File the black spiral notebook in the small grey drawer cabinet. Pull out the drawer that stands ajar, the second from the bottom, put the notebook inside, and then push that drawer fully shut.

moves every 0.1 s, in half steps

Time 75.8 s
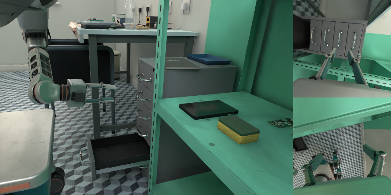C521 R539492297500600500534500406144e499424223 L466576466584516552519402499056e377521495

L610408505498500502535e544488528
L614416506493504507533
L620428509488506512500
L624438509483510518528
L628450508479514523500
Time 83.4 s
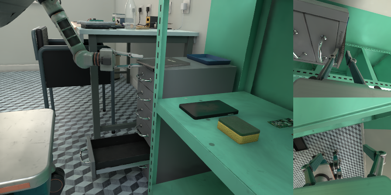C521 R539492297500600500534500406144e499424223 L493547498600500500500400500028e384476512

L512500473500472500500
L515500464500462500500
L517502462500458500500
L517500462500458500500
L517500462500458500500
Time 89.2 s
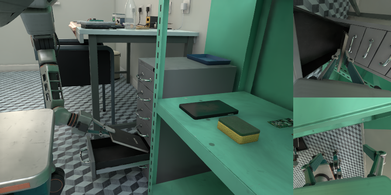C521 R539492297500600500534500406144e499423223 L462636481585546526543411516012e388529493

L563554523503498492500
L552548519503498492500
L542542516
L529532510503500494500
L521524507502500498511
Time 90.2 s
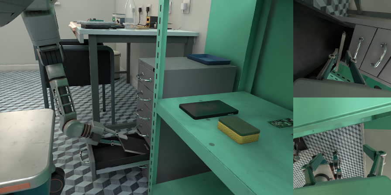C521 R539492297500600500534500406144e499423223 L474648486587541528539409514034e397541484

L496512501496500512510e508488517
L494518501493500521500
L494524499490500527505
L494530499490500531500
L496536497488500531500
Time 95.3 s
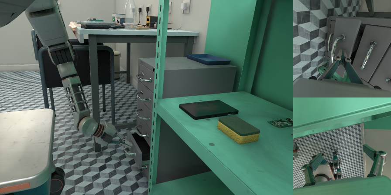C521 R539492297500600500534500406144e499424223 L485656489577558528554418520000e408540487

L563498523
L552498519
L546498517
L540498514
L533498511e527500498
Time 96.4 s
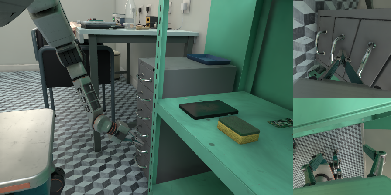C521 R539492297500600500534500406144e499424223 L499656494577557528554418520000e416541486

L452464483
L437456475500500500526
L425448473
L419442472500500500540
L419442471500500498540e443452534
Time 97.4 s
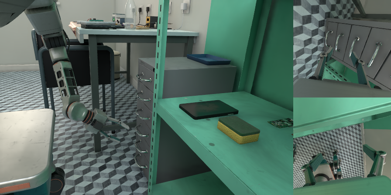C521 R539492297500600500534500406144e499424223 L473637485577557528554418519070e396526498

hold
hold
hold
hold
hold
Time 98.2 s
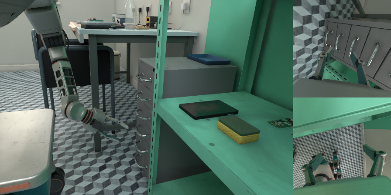C521 R539492297500600500534500406144e499424223 L472637485577557528554418519070e396526498

hold
hold
hold
hold
hold
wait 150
done
